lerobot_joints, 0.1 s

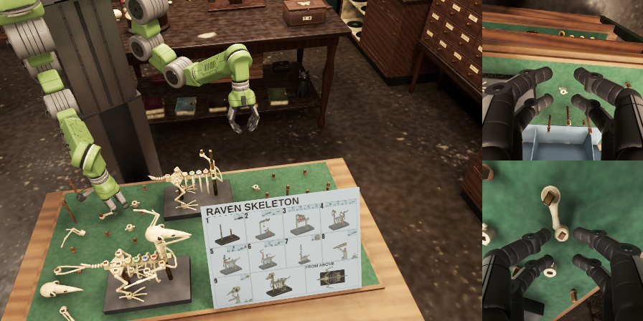R joints 5 -40 78 58 145 119 -50, 403 -201 42, -2 9 -100, -100 -10 1, 24, tips 18 -20 147, 18 20 146, -18 20 146, -18 -20 146. L joints 19 -18 68 71 129 147 -11, 489 299 182, 19 -9 -98, 44 90 0, 24, tips 18 20 147, 18 -20 146, -18 -19 146, -18 19 146. Torso joints 835. Base. Camera 1314 -307 979, -59 42 -69, 61 79 -4
{"right_j1.pos": 4.6, "right_j2.pos": -40.4, "right_j3.pos": 77.6, "right_j4.pos": 58.0, "right_j5.pos": 144.5, "right_j6.pos": 119.4, "right_j7.pos": -50.3, "right_grip.pos": 19, "right_thumb_x.pos": 18.2, "right_thumb_y.pos": -20.3, "right_thumb_z.pos": 146.6, "right_index_x.pos": 18.4, "right_index_y.pos": 19.8, "right_index_z.pos": 146.4, "right_middle_x.pos": -18.4, "right_middle_y.pos": 19.7, "right_middle_z.pos": 146.3, "right_ring_x.pos": -18.4, "right_ring_y.pos": -19.9, "right_ring_z.pos": 146.5, "left_j1.pos": 19.0, "left_j2.pos": -17.6, "left_j3.pos": 67.9, "left_j4.pos": 71.0, "left_j5.pos": 129.4, "left_j6.pos": 147.2, "left_j7.pos": -10.8, "left_grip.pos": 19, "left_thumb_x.pos": 18.4, "left_thumb_y.pos": 20.1, "left_thumb_z.pos": 146.6, "left_index_x.pos": 18.4, "left_index_y.pos": -19.6, "left_index_z.pos": 146.5, "left_middle_x.pos": -18.4, "left_middle_y.pos": -19.2, "left_middle_z.pos": 146.2, "left_ring_x.pos": -18.4, "left_ring_y.pos": 19.3, "left_ring_z.pos": 146.2, "t1.pos": 835.2, "forward.pos": 0.0, "left.pos": 0.0, "turn_left.pos": 0.0}

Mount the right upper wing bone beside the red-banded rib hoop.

{"right_j1.pos": 4.7, "right_j2.pos": -40.2, "right_j3.pos": 77.1, "right_j4.pos": 58.1, "right_j5.pos": 144.8, "right_j6.pos": 118.8, "right_j7.pos": -50.0, "right_grip.pos": 19, "right_thumb_x.pos": 18.2, "right_thumb_y.pos": -20.4, "right_thumb_z.pos": 146.6, "right_index_x.pos": 18.4, "right_index_y.pos": 20.3, "right_index_z.pos": 146.3, "right_middle_x.pos": -18.4, "right_middle_y.pos": 19.5, "right_middle_z.pos": 146.2, "right_ring_x.pos": -18.4, "right_ring_y.pos": -19.3, "right_ring_z.pos": 146.3, "left_j1.pos": 19.0, "left_j2.pos": -17.6, "left_j3.pos": 67.9, "left_j4.pos": 71.0, "left_j5.pos": 129.4, "left_j6.pos": 147.2, "left_j7.pos": -10.8, "left_grip.pos": 19, "left_thumb_x.pos": 18.4, "left_thumb_y.pos": 20.1, "left_thumb_z.pos": 146.7, "left_index_x.pos": 18.4, "left_index_y.pos": -19.7, "left_index_z.pos": 146.1, "left_middle_x.pos": -18.4, "left_middle_y.pos": -19.6, "left_middle_z.pos": 146.2, "left_ring_x.pos": -18.4, "left_ring_y.pos": 19.6, "left_ring_z.pos": 146.3, "t1.pos": 835.3, "forward.pos": 0.0, "left.pos": -0.1, "turn_left.pos": 0.0}
